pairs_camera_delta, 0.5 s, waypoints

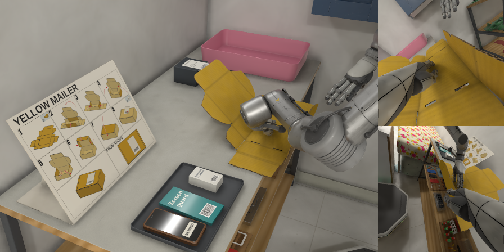R 601 -95 1413, 11 82 56, -92 30 -26, 38, tips 30 105 101, 29 153 108, 5 166 110, -19 156 105. L 250 69 1348, 1 81 58, -39 54 -75, 40, tips 31 -105 100, 29 -155 104, 5 -166 110, -19 -156 105. Base. Camera 1512, 2 -85 -52

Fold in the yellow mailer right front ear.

R: position x=-1 y=+38 z=+41 rotation rx=-0.4 ry=+7.9 rz=+5.3 grip=-1 thumb thumb_x=+0 thumb_y=+0 thumb_z=+0 index index_x=+1 index_y=+2 index_z=-4 middle middle_x=-1 middle_y=-1 middle_z=+0 ring ring_x=+0 ring_y=+0 ring_z=+0 | L: position x=+0 y=+12 z=+0 rotation rx=-3.6 ry=+0.3 rz=+1.5 grip=-16 thumb thumb_x=+0 thumb_y=-1 thumb_z=+0 index index_x=+0 index_y=+0 index_z=+0 middle middle_x=+6 middle_y=+19 middle_z=+17 ring ring_x=+0 ring_y=+1 ring_z=+1
